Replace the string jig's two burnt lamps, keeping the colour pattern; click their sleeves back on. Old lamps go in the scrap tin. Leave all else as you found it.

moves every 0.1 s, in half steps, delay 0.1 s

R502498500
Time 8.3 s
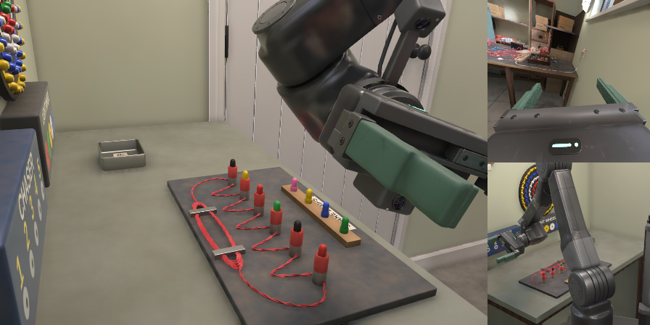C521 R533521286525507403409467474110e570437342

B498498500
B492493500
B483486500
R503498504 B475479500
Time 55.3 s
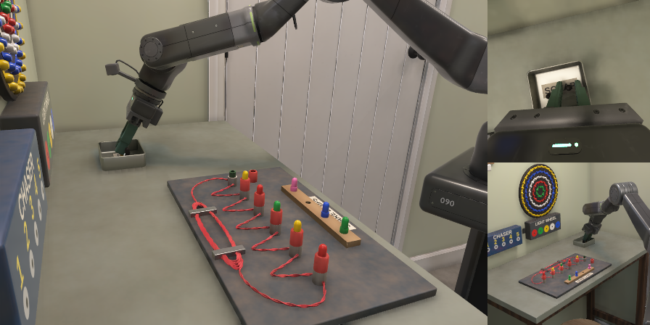C521 R429573456453588487474500597024e538480441

hold
hold
hold
R504496501
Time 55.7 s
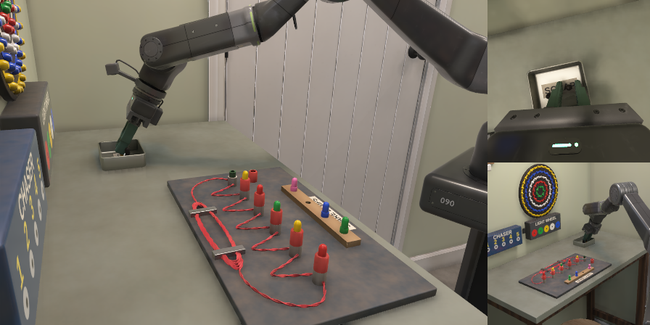C521 R429573456453588487474500597024e538480441

hold
hold
hold
R502484500
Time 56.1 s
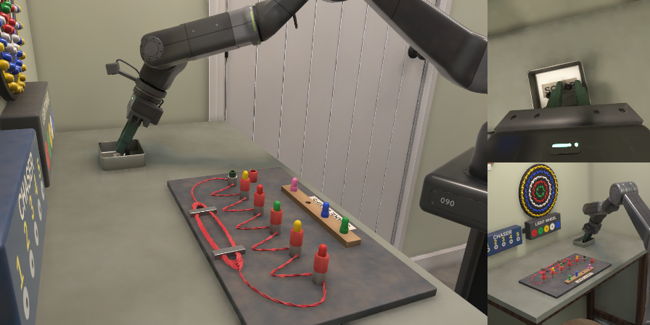C521 R430572456453588487474500597024e538480441

R502466498
R504436497
R513418492
R542422471500494500500
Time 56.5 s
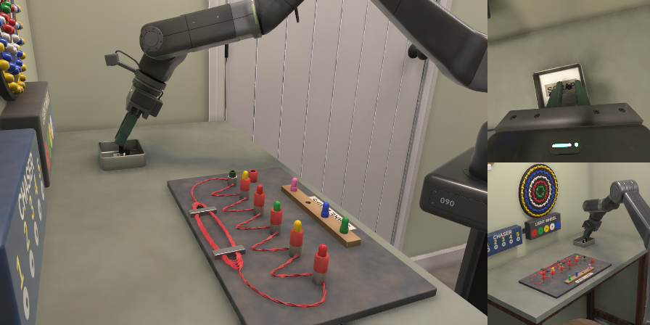C521 R430563455453588487474500597024e542474440

R571446449500488498500
R587472435502484498500
R592490432502484498500
R594498430500484498500
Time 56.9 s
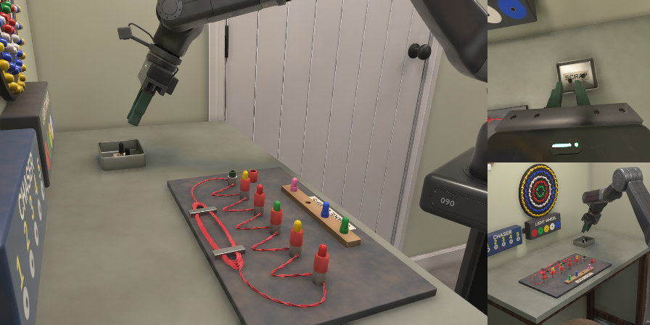C521 R444554444455588484466499594024e553457435

R596498430500484498500
R596498430500484498500
R596498428500484498500
R596498430500484498500
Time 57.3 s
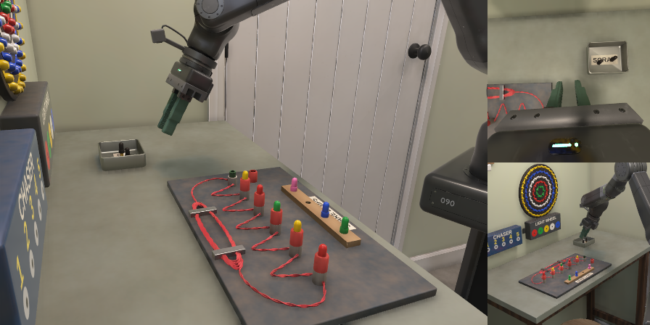C521 R464554429458588480455499589024e565446429

R596498430500482498500
R596498430500482498500
R596498430500484498500
R596498430500484498500
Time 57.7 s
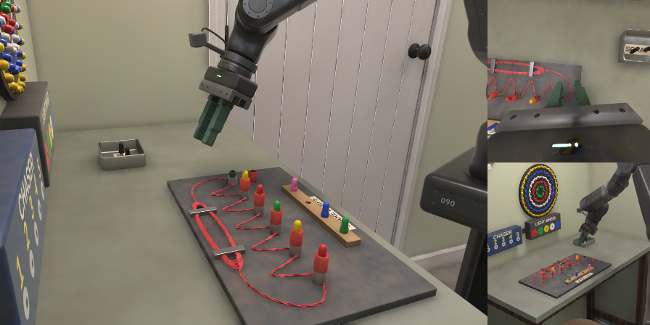C521 R484554414462589475444499583024e577437424

R596498430500484498500
R596498430500484498500
R596500430500484498503
R596500428500484498500
